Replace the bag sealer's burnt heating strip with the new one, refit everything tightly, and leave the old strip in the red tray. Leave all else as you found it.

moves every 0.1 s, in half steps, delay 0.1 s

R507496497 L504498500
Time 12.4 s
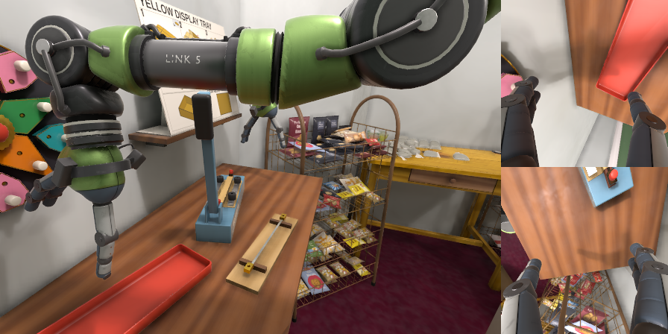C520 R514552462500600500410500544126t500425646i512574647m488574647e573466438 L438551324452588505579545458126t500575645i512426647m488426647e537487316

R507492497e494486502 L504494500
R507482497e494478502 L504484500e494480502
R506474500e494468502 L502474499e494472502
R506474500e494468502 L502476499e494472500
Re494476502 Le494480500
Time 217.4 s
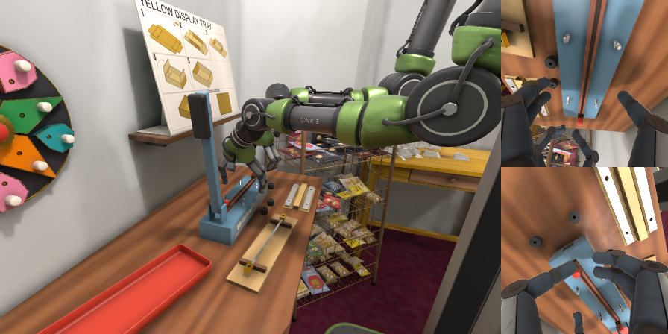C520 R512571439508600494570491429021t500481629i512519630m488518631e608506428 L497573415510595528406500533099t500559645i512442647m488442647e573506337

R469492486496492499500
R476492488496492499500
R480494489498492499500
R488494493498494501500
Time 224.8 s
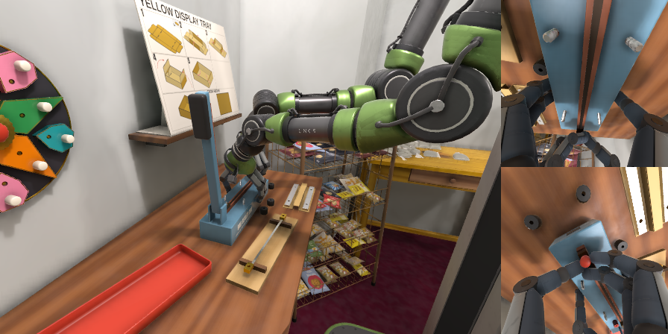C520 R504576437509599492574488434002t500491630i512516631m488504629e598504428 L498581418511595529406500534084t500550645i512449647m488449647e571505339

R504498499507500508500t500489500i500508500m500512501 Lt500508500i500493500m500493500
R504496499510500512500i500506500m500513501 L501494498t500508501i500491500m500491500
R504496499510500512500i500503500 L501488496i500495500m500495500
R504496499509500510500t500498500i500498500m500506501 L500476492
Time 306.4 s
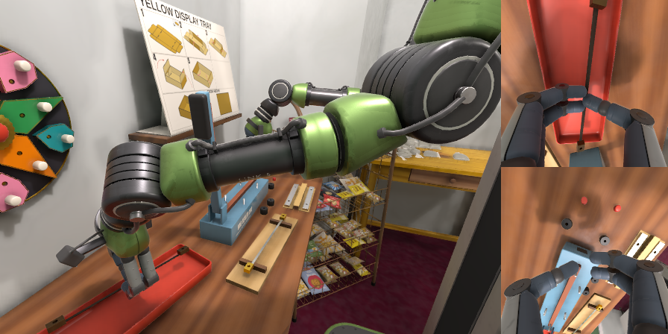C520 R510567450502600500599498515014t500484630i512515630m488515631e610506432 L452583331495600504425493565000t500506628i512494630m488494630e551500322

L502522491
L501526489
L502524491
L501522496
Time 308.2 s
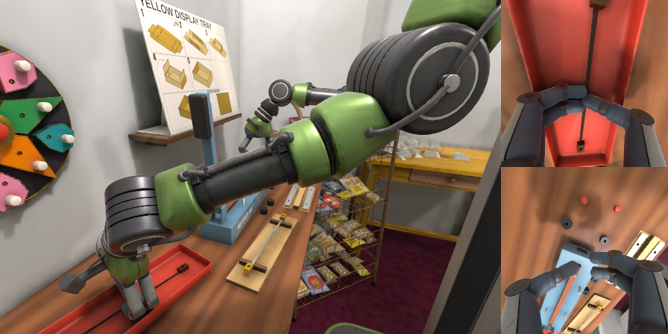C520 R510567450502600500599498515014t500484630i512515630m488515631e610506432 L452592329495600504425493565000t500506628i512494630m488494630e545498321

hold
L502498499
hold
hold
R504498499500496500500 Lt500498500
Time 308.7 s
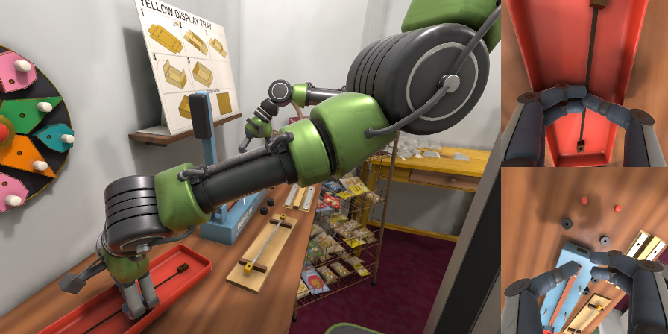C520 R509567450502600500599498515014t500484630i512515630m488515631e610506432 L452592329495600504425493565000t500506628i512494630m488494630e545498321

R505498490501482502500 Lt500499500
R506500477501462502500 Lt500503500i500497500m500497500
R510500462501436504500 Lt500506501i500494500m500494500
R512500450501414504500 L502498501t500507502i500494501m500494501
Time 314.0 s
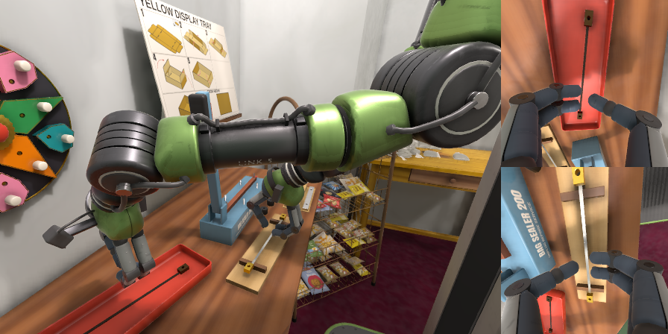C520 R514581370482598509588520457014t500484630i512515630m488515631e603503410 L452573329495600504425493565009t500514629i512487631m488487631e553501322

R501530502
R501526502
R503522503
R502516501
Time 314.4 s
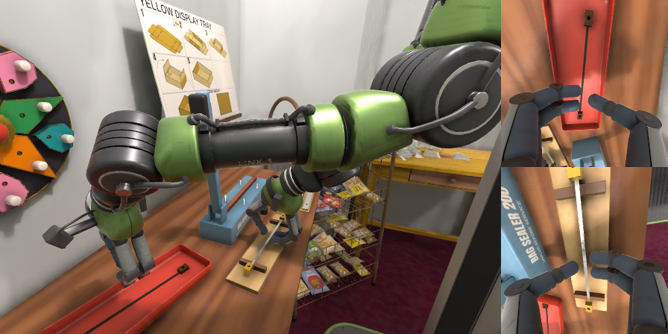C520 R514586370482598509588520457014t500484630i512515630m488515631e601502409 L452573329495600504425493565009t500514629i512487631m488487631e553501322

R502512501
hold
hold
hold
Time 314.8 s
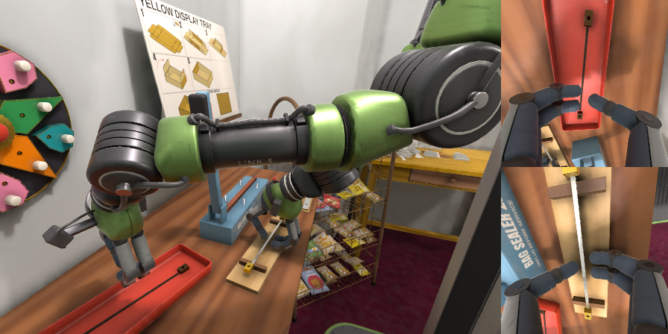C520 R514589370482598509588520457014t500484630i512515630m488515631e601502408 L452573329495600504425493565009t500514629i512487631m488487631e553501322

hold
Rt500505500i500495500m500495500
hold
Rt500505500i500495500m500495500
Rt500505500i500495500m500495500
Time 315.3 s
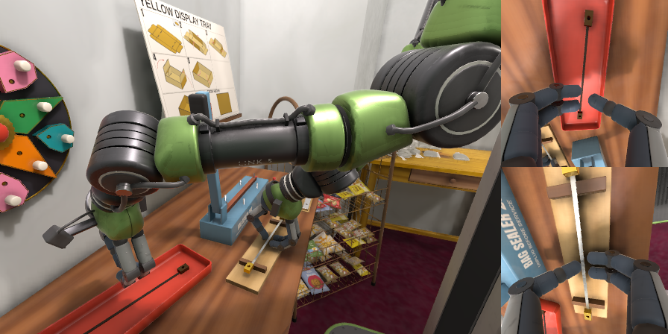C520 R514589370482598509588520457006t500488630i512511630m488511631e601502408 L452573329495600504425493565009t500514629i512487631m488487631e553501322

Rt500505500i500495500m500495500
Rt500505500i500495500m500495500
Rt500501499i500500499m500500499
Rt500502497i500499498m500499498
Rt500503497m500498498
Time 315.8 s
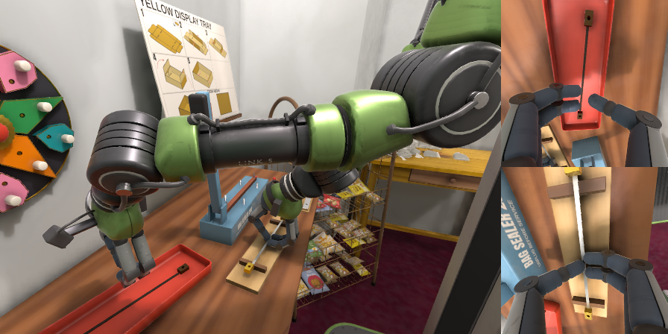C520 R514588370482598509588520457000t500492630i512508631m488508631e601502408 L452573329495600504425493565009t500514629i512487631m488487631e553501322

Ri500498499
Ri500498500
R502498501
R502494501
R502490501
R501482502t500501500
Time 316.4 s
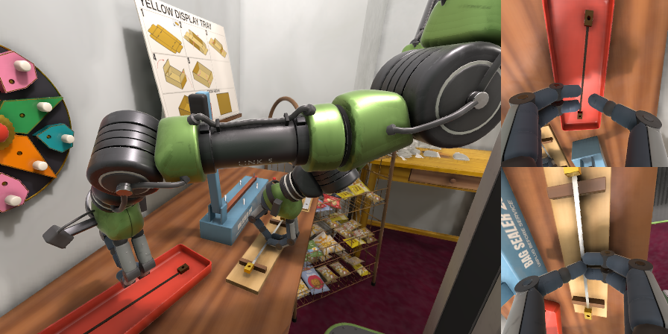C520 R514588370482598509588520457000t500494628i512506630m488506630e601502408 L452573329495600504425493565009t500514629i512487631m488487631e553501322

R502478501m500499500
R502478501
Rm500498500
Rt500502499i500498499
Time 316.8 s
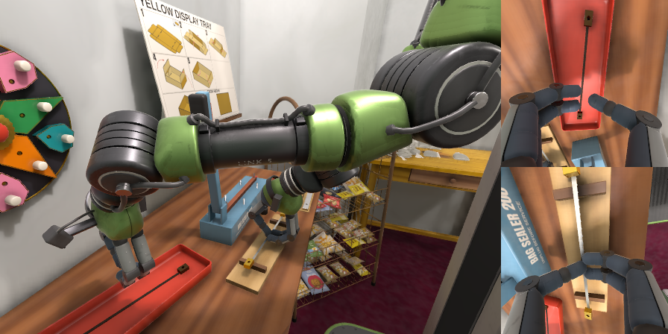C520 R514585370482598509588520457000t500494628i512506630m488506630e602503409 L452573329495600504425493565009t500514629i512487631m488487631e553501322

hold
hold
R499474511
R497452524501496502500
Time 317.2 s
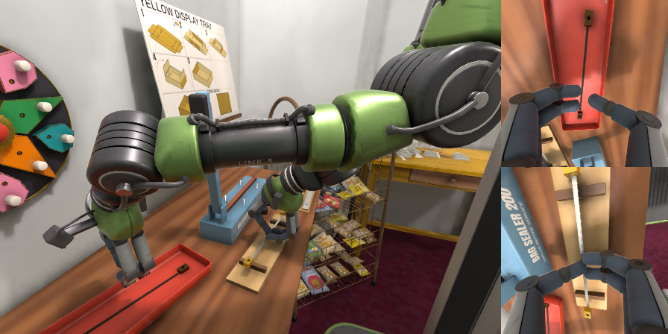C520 R514585370482598509588520457000t500494628i512506630m488506630e602503409 L452573329495600504425493565009t500514629i512487631m488487631e553501322

R489442555501492504500
R483444584504486507500
R478450602504484507500
R476454607504486507500
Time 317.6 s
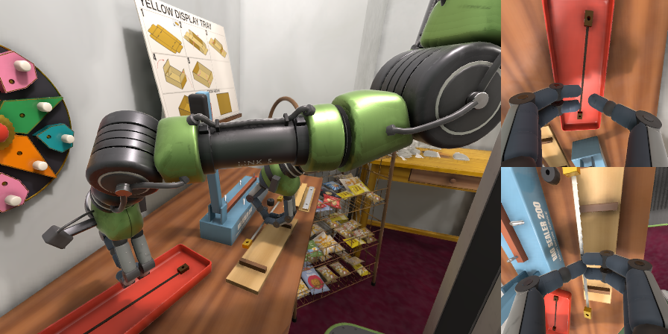C520 R512577377480598509589522461000t500494628i512506630m488506630e607505416 L452573329495600504425493565009t500514629i512487631m488487631e553501322

R476458603502488508500
R478462596502488508500
R480470587500490506500
R476476582500492506500
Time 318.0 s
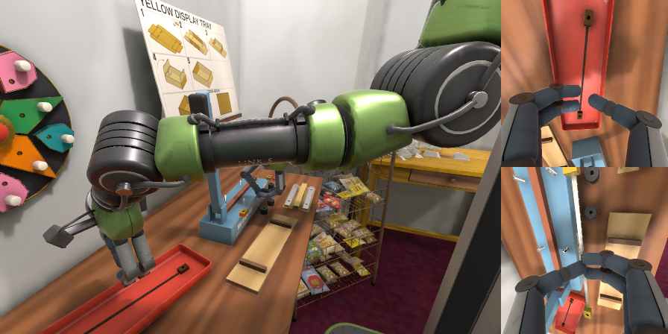C520 R508569395475597508591526469000t500494628i512506630m488506630e614507423 L452573329495600504425493565009t500514629i512487631m488487631e553501322

R468482576500498508500
R462490568500502508500
R458508556500506506500
R462524540502508506500
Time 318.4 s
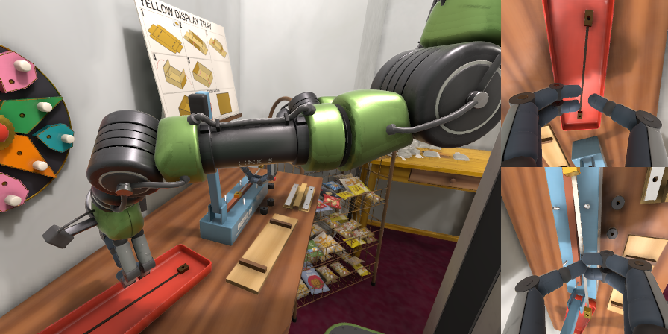C520 R502566408472596507591529471000t500494628i512506630m488506630e616507426 L452573329495600504425493565009t500514629i512487631m488487631e553501322

R476534524
R490532509
R501522504
hold
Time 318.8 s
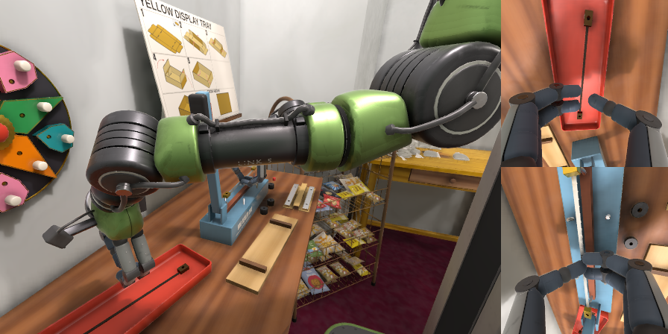C520 R497571413470595509589531468000t500494628i512506630m488506630e612506425 L452573329495600504425493565009t500514629i512487631m488487631e553501322

hold
hold
hold
hold
R500502500498500499500
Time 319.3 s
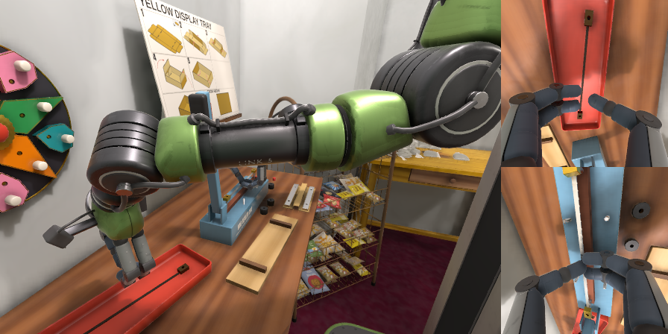C520 R497572414470595509589532468000t500494628i512506630m488506630e612506425 L452573329495600504425493565009t500514629i512487631m488487631e553501322

R500506500497500497500
R500510500
R502512501
R502512501
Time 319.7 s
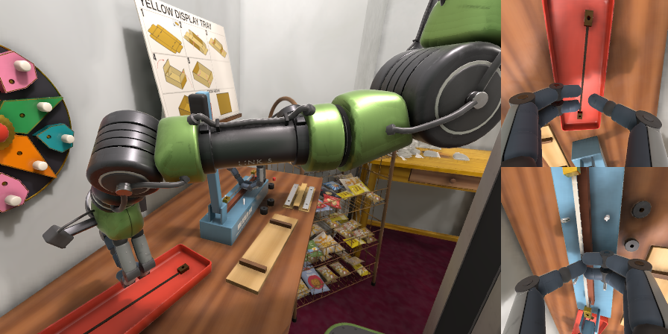C520 R497574413471595508590530468000t500494628i512506630m488506630e611506425 L452573329495600504425493565009t500514629i512487631m488487631e553501322

R502512501
R502512501
R502512501
R502512501
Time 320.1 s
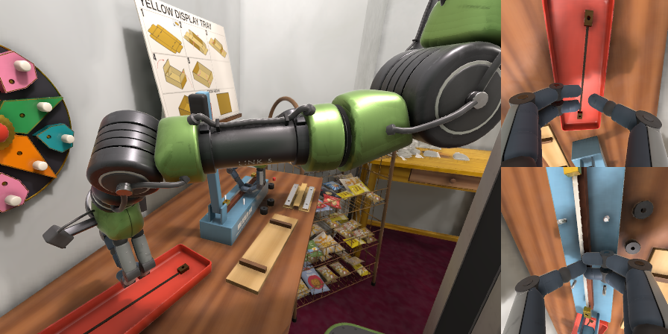C520 R497576413471595508590530468000t500494628i512506630m488505630e610506425 L452573329495600504425493565009t500514629i512487631m488487631e553501322

R502510501
R502498501
hold
hold
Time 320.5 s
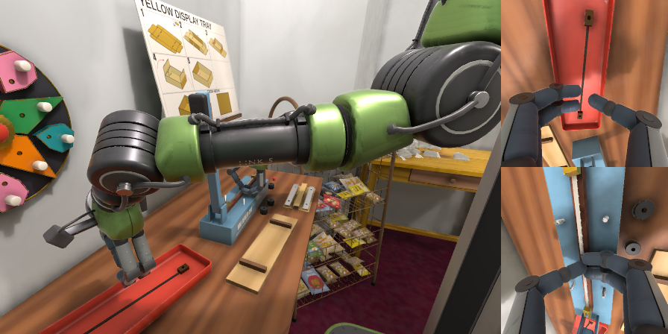C520 R497577413471595508590530468000t500494628i512506630m488505630e610506424 L452573329495600504425493565009t500514629i512487631m488487631e553501322

hold
hold
hold
hold
